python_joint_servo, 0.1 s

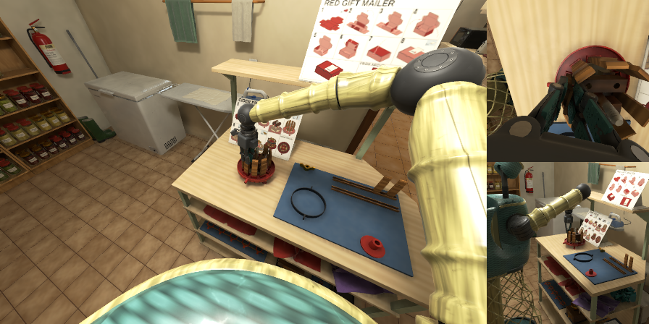R joints 114 0 58 88 119 62 10, 701 216 154, -1 0 -100, 89 -45 -1, 13. Torso joints 709. Base. Camera 127 28 712, 68 25 -69, 34 -94 0
arm.servo_j([1.983, 0.001, 1.013, 1.541, 2.071, 1.079, 0.183])
arm.gripper.move(0.013)
torso.move(0.709)
base.move(0.000, 0.000, 0.000)

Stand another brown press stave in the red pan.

arm.servo_j([1.982, 0.001, 1.013, 1.541, 2.070, 1.078, 0.183])
arm.gripper.move(0.022)
